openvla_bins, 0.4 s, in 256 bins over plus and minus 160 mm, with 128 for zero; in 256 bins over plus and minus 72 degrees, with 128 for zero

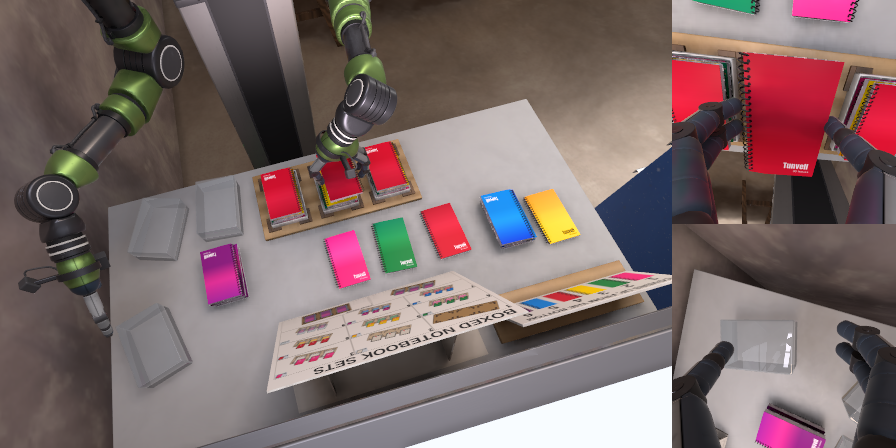R -466 162 747, -14 71 69, -60 -62 51, 102, tips 0 -60 146, 12 59 147, -12 59 146. L 10 -116 895, 7 40 91, -96 28 -5, 78, tips 0 47 145, 12 -48 147, -12 -48 147. Base. Camera 881, -6 -40 -91

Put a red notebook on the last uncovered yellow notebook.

128 128 128 128 128 128 207 128 128 128 128 128 128 128 128 128 123 130 148 128 128 129 128 128 128 128 128 128 128 128 128 128 128 128 128
